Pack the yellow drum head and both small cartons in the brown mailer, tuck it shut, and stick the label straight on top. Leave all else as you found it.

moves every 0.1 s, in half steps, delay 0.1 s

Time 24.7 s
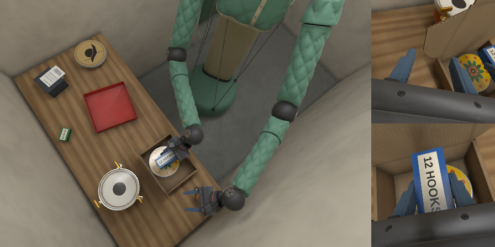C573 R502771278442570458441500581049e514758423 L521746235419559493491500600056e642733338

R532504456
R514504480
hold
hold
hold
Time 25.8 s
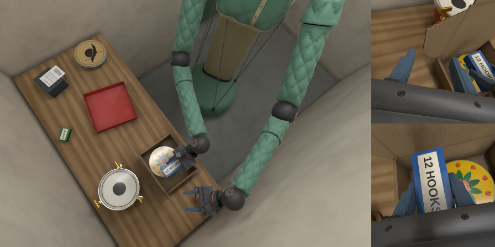C573 R506772272443570457440500580049e516756418 L521746236419559493491500600056e641733338

R493516497
R484536492
R477566487
R480580486
R484576492
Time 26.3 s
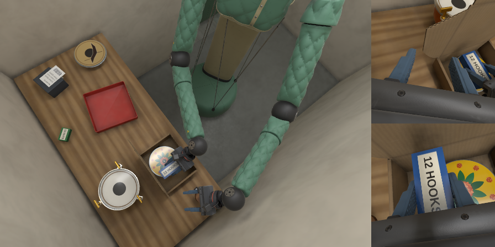C573 R503781270443570457440500580049e516756418 L521746236419559493491500600056e641733338

R493556497
R496542500
R497532501500500500513
R497518501
R500506500
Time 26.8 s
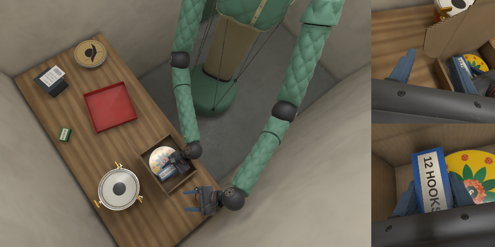C573 R501794269443570457440500580049e516756417 L521746236419559493491500600056e641733338

hold
hold
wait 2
R499500504
R498500506
R496500505
